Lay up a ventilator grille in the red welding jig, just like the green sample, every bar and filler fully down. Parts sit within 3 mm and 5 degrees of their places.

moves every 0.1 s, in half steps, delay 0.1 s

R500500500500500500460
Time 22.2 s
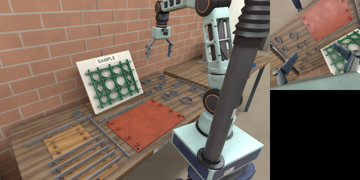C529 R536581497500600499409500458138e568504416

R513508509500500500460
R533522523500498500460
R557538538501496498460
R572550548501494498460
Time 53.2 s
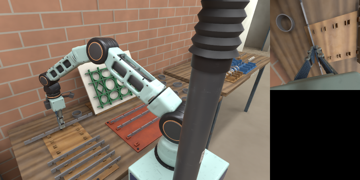C529 R399652427500600499566500425005e471541397

R610476492500550500500
R617488491499562499500
R620496488499572499500
R620500488499578499500
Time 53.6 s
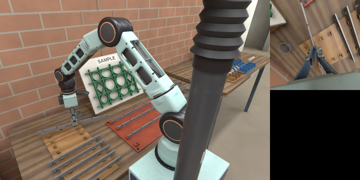C529 R424647425499600500529501404005e488520390

R616498490499582499500
R613500492499584499500
R612500494499584499500
R607498495499584499500
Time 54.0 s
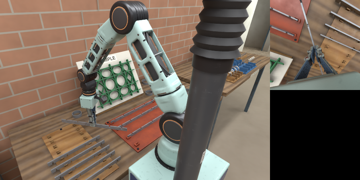C529 R449647423498600501467500406005e498511383

R603498497499584499500
R602500498499584499500
R605500501499584499500
R608498504499586499500
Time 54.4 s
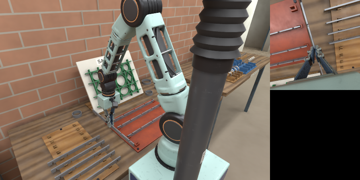C529 R469647422498600501422499438005e504507380

R606498505499586499500
R609498508500584500500
R615500511501582499500
R619500512500582497500e520494500
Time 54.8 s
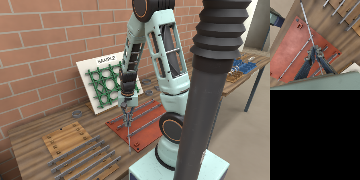C529 R496647424499600502400499506005e514503377

R619500515499578499500e519498507
R618500516499570499500
R613504515500560497500
R601508514500548497500
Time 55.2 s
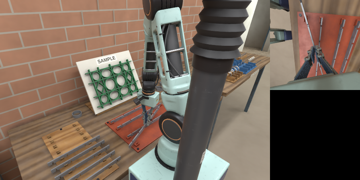C529 R521647427500600501420499560005e519503380

R572516509500530497500
R547520506500514497500
R521514504501504499500
R506504503
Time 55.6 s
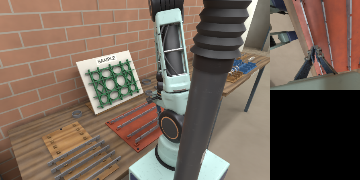C529 R535651428501600501433500575005e520505386

R500500500501500499500
hold
hold
hold
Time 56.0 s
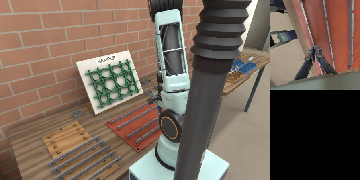C529 R535651428502600502433500575005e520505386

R497500503
R494502503
R496506501
R499508499
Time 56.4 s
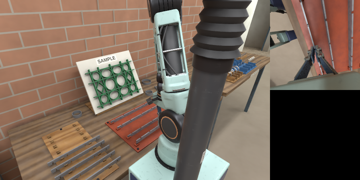C529 R535652429502600502433500575005e519505387

R499506496
R496504496
R496504499
R497508497
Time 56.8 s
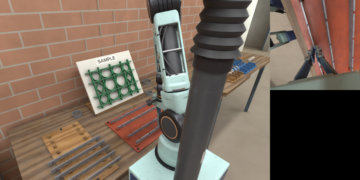C529 R534653429501600502433500574005e519506388

R500510497499500501500
R501510499497500503500
R500510500
R500508500
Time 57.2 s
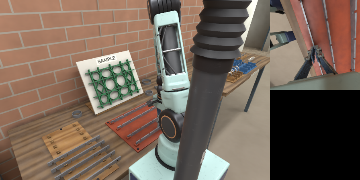C529 R535656429500600500433500575005e520507392

R500504500500500500500
hold
hold
R500498500500500500500
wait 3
R500500500500500500515
